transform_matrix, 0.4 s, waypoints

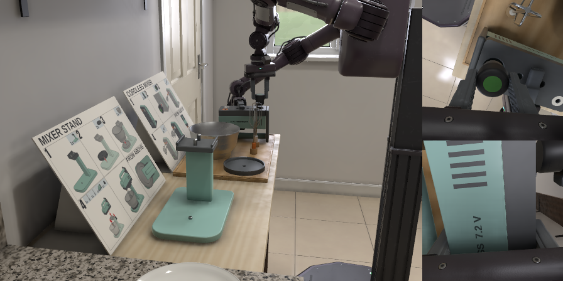R 481 -35 102, -31 95 1, 3 1 100, 70. L 418 -53 189, -4 0 -100, 92 39 -4, 38. Base. Camera 138 1543 530, 27 -91 -31, -96 -28 0
right matrix: -0.951 0.034 -0.309 0.481 -0.309 0.005 0.951 -0.035 0.034 0.999 0.005 0.102; gripper: 0.070
left matrix: -0.388 0.921 -0.039 0.418 0.921 0.389 -0.002 -0.053 0.013 -0.037 -0.999 0.189; gripper: 0.038
base: 0.000 0.000 0.000

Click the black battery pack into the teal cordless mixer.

right matrix: -0.950 0.031 -0.309 0.480 -0.309 0.010 0.951 -0.035 0.032 0.999 0.000 0.100; gripper: 0.060
left matrix: -0.389 0.921 -0.039 0.420 0.921 0.389 -0.002 -0.054 0.013 -0.036 -0.999 0.171; gripper: 0.028
